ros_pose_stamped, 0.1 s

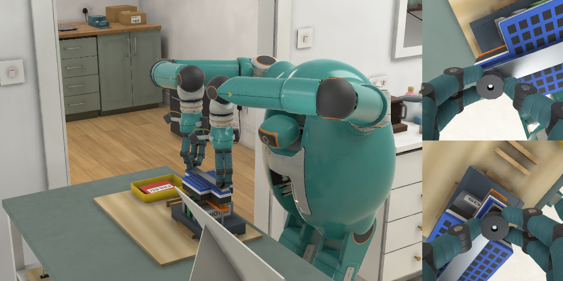R 413 -35 173, 0 0 -100, -80 -60 0, 18, tips 0 -18 144, 12 17 145, -12 18 146. L 413 118 175, -1 0 -100, -43 -90 0, 18, tips 0 18 145, 12 -17 147, -12 -18 146. Base. Camera 1219 1401 797, -49 -81 -32, -86 52 0
right_pose: {position: {x: 0.4127, y: -0.0351, z: 0.1727}, orientation: {x: -0.893, y: 0.450, z: 0.002, w: 0.001}}
right_gripper: {position: 0.0180}
right_thumb: {thumb_x: 0.0000, thumb_y: -0.0177, thumb_z: 0.1445}
right_index: {index_x: 0.0115, index_y: 0.0168, index_z: 0.1454}
right_middle: {middle_x: -0.0115, middle_y: 0.0180, middle_z: 0.1461}
left_pose: {position: {x: 0.4127, y: 0.1179, z: 0.1749}, orientation: {x: 0.975, y: -0.220, z: -0.006, w: 0.000}}
left_gripper: {position: 0.0177}
left_thumb: {thumb_x: 0.0000, thumb_y: 0.0176, thumb_z: 0.1452}
left_index: {index_x: 0.0115, index_y: -0.0167, index_z: 0.1465}
left_middle: {middle_x: -0.0115, middle_y: -0.0178, middle_z: 0.1462}
base: {forward: 0.0000, left: 0.0000, turn_left: 0.000}

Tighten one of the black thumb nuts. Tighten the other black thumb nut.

right_pose: {position: {x: 0.4127, y: -0.0362, z: 0.1727}, orientation: {x: -0.755, y: 0.656, z: 0.003, w: -0.004}}
right_gripper: {position: 0.0032}
right_thumb: {thumb_x: 0.0000, thumb_y: -0.0057, thumb_z: 0.1405}
right_index: {index_x: 0.0115, index_y: 0.0102, index_z: 0.1434}
right_middle: {middle_x: -0.0115, middle_y: 0.0098, middle_z: 0.1432}
left_pose: {position: {x: 0.4126, y: 0.1190, z: 0.1749}, orientation: {x: 0.891, y: -0.454, z: -0.006, w: -0.001}}
left_gripper: {position: 0.0028}
left_thumb: {thumb_x: 0.0000, thumb_y: 0.0090, thumb_z: 0.1415}
left_index: {index_x: 0.0115, index_y: -0.0092, index_z: 0.1443}
left_middle: {middle_x: -0.0115, middle_y: -0.0113, middle_z: 0.1442}
